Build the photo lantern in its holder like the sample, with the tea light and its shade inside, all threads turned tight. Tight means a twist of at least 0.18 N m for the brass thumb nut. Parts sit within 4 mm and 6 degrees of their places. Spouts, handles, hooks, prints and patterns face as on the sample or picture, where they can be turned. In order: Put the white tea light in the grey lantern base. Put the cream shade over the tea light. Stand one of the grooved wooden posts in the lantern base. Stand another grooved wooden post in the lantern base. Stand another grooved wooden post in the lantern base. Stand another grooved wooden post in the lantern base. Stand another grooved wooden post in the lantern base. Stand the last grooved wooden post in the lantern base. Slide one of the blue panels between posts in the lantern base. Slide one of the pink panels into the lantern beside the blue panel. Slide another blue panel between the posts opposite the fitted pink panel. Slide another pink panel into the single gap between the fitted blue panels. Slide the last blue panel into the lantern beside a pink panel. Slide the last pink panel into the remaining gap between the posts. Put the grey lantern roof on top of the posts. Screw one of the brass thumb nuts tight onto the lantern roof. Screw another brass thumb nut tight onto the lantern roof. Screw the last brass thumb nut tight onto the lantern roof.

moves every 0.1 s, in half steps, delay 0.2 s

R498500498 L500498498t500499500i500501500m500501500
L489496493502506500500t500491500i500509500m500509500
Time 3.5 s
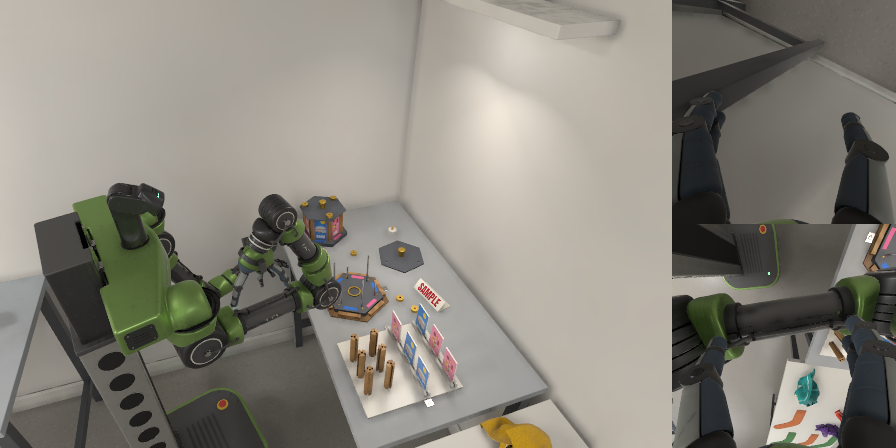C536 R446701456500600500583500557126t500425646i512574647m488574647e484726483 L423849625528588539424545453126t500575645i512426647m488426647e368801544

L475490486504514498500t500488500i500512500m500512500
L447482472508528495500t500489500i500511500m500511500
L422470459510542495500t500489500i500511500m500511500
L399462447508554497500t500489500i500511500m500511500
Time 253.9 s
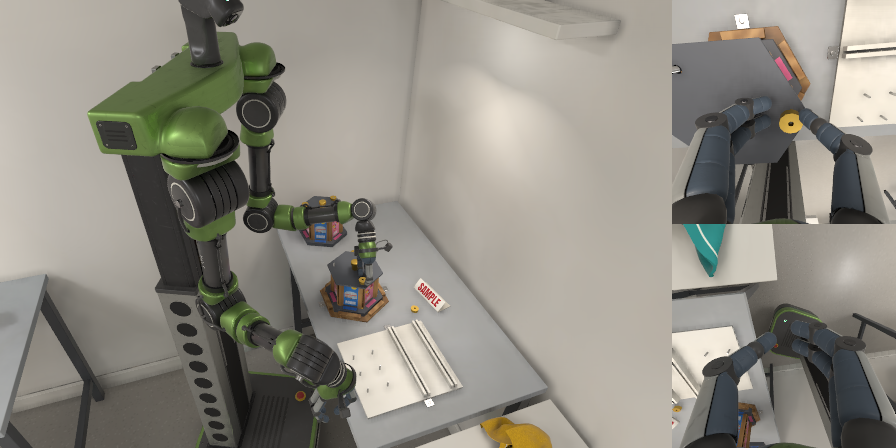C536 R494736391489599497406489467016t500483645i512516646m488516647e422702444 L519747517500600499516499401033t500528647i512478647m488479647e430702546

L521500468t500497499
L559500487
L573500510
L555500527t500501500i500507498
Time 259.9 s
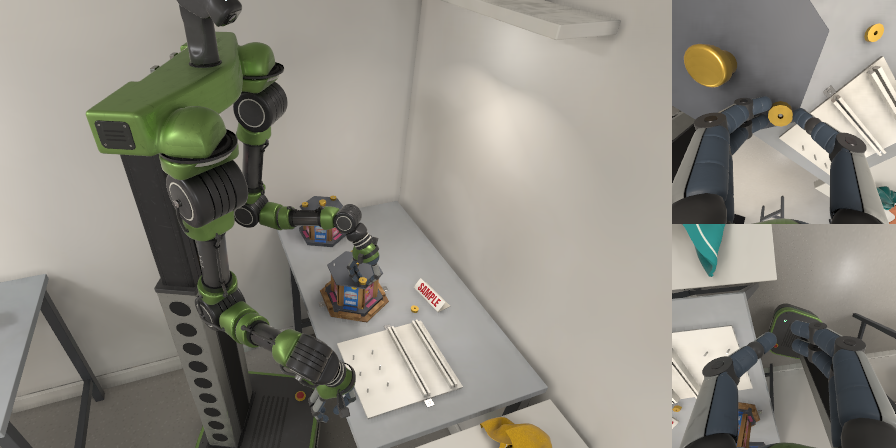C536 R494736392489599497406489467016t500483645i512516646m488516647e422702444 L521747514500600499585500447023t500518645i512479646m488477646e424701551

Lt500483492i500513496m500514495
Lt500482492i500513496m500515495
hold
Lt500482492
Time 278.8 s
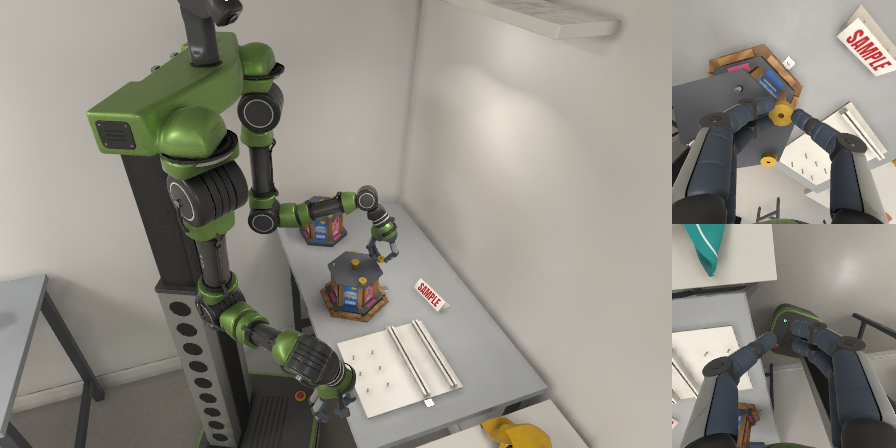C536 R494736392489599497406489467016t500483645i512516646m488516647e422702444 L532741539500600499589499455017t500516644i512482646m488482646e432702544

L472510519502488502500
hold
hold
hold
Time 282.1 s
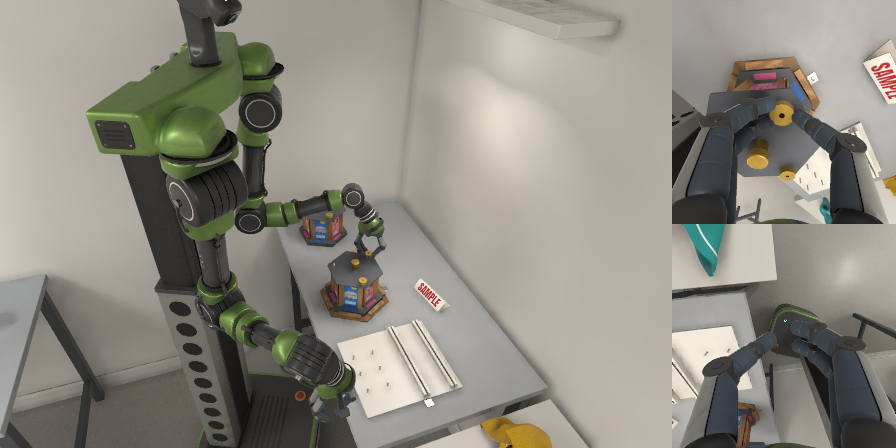C536 R494736392489599497406489467016t500483645i512516646m488516647e422702444 L527744546500600500593500464017t500517644i512483646m488483646e426701542

L496500500
L496504500
L496508500
L498512500
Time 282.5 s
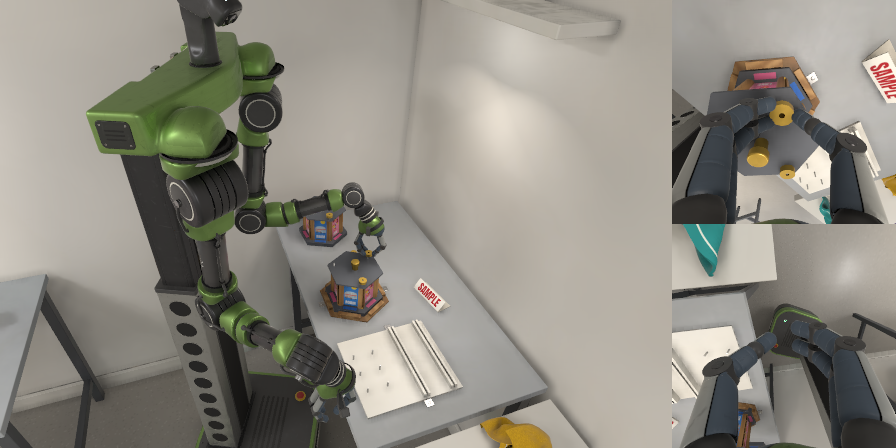C536 R494736392489599497406489467016t500483645i512516646m488516647e422702444 L527744546500600500593500464017t500517644i512483646m488483646e425701542

L498512500
L498510500
hold
hold
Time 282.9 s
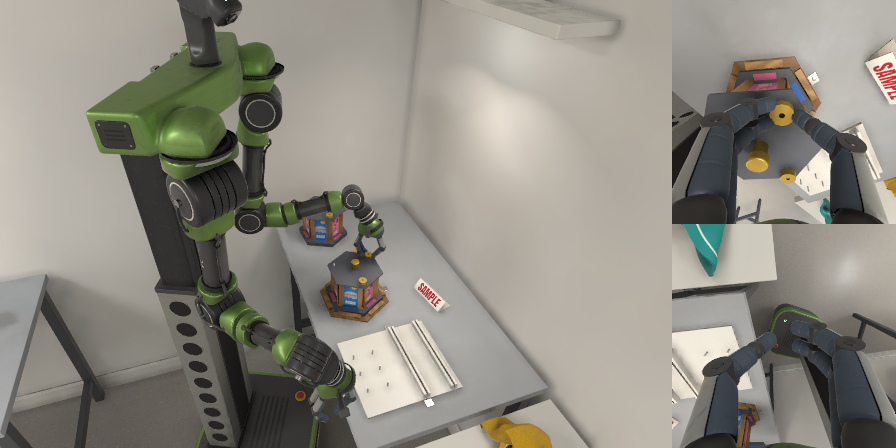C536 R494736392489599497406489467016t500483645i512516646m488516647e422702444 L526746546500600500593500464017t500517644i512483646m488483646e425701542

hold
L498500500500498500500t500493498i500505499m500506498
L498500500500496500500t500499500i500500501m500500501
L498500500500494500500t500501500i500498500m500498500
L500500498t500503500i500497500m500497500
L505502490498500500500
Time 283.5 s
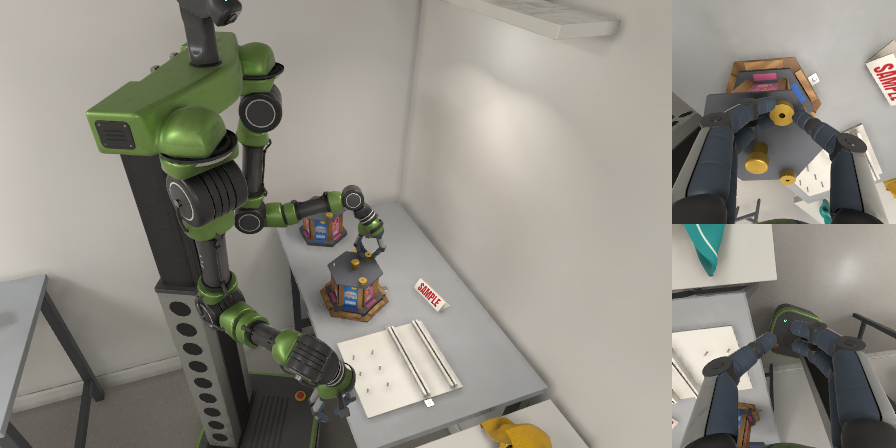C536 R494736392489599497406489467016t500483645i512516646m488516647e422702444 L527746546500600500594500466019t500518645i512482646m488482647e425701542

L511500487498506498500
L517500511
L517500537i500503499
L502500546i500505498m500502499
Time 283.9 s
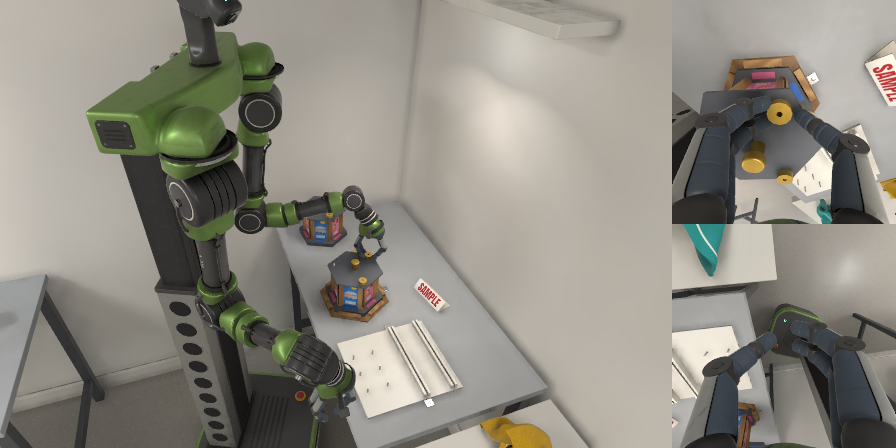C536 R494736392489599497406489467016t500483645i512516646m488516647e422702444 L528746545500600500594500465026t500521645i512476647m488478647e426701543

L481498536m500506499
L464498497i500501500m500508498
L456498460m500503499
L470498436t500501500i500499501m500499500
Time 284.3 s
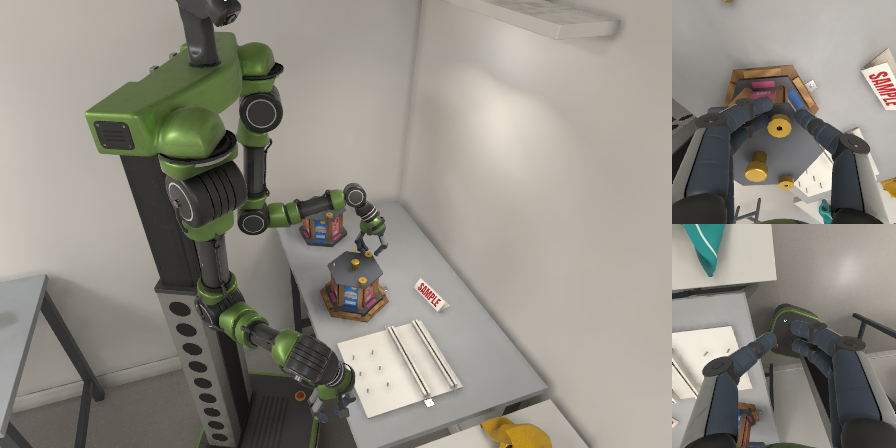C536 R494736392489599497406489467016t500483645i512516646m488516647e422702444 L527747551500600499593499464024t500521645i512480645m488479646e425701541

L488500435
L517500464t500495499
L538500503500500500500
L542500543t500500501i500499500
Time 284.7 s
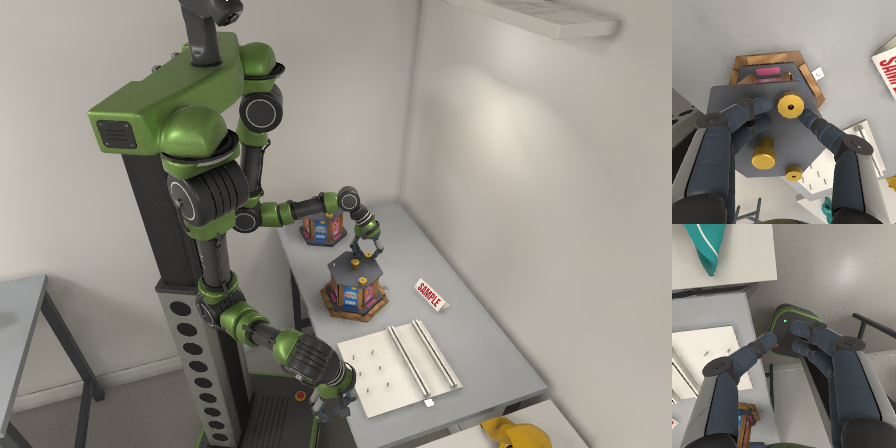C536 R494736392489599497406489467016t500483645i512516646m488516647e422702444 L524746542500600499593499464027t500523645i512479646m488479646e422701543

L530500568t500501500i500502500
L506500564i500507499
L482498542i500506499
L462500497i500502500m500506499
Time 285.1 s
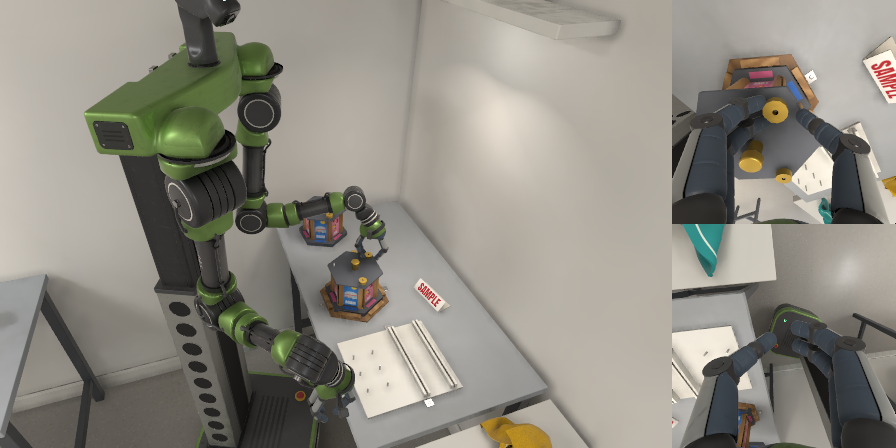C536 R494736392489599497406489467016t500483645i512516646m488516647e422702444 L529747548500600499594500465031t500522645i512476647m488474647e428702542

L454500460m500502500
L470498436i500499500
L490498435
L517500464t500495499
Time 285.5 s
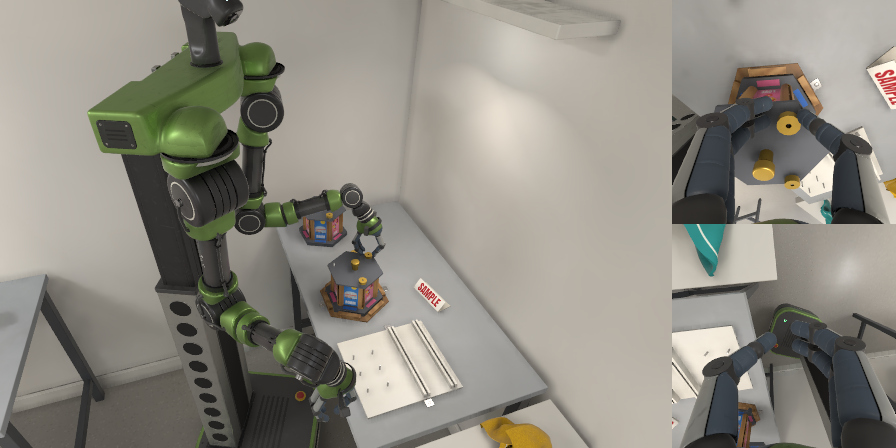C536 R494736392489599497406489467016t500483645i512516646m488516647e422702444 L524746548501600500593499465032t500527646i512479647m488479646e422700542

L538500503
L542500545
L530500568
L504500564i500507499
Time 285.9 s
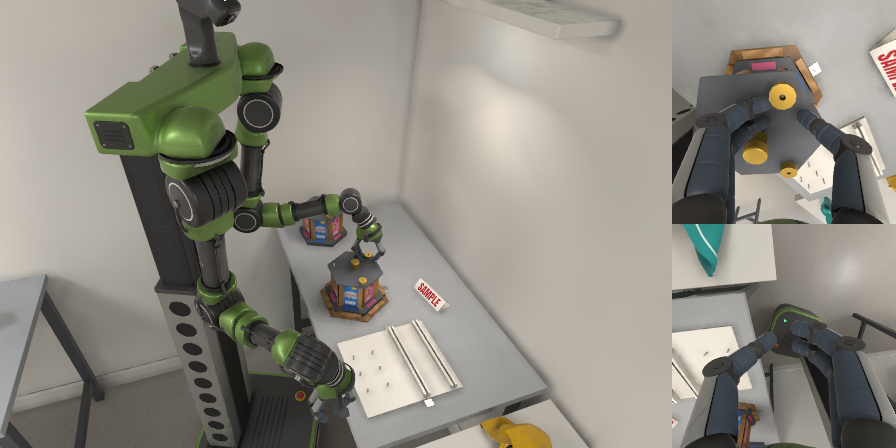C536 R494736392490599497406489467016t500483645i512516646m488516647e422702444 L527747542500600500593500464030t500523645i512473647m488478647e426701543

L480498542i500506499
L462498497i500502500m500506499
L456498460m500502499
L470498436i500499500
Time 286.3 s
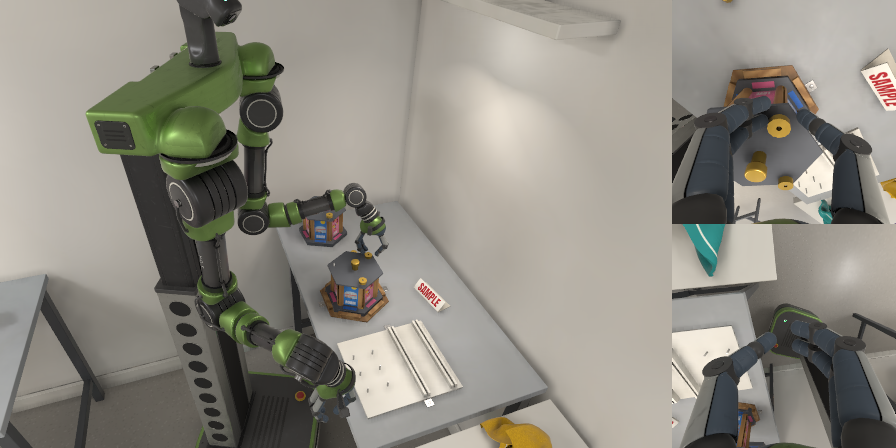C536 R494736392489599497406489467016t500483645i512516646m488516647e422702444 L527747551500600499593500465028t500523645i512478646m488477647e425701541

L490500435
L517500464m500499500
L538500503t500498500
L540500545
